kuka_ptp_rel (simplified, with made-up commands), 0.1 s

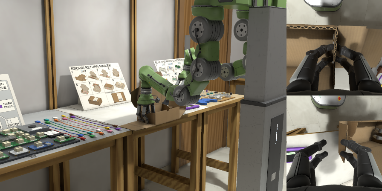R joints 10 -20 76 54 142 146 29, 478 -188 112, 1 33 -94, 1 94 33, 36, tips 18 -27 147, 18 24 146, -18 24 146, -18 -26 146. L joints -10 -1 30 80 126 140 45, 483 127 16, 0 0 -100, 0 100 0, 0, tips 19 7 145, 18 -7 145, -18 -6 144, -18 7 144. Torso joints 713. Base. Camera -755 1527 500, 66 -73 -18, -74 -67 0

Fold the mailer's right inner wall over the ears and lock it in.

R: PTP_REL {A1 -4.14, A2 -0.36, A3 1.45, A4 0.02, A5 -4.24, A6 0.66, A7 2.33}
R: GRIP(47.6)
R: SET_index({index_x 0.0, index_y 1.3, index_z 0.3})
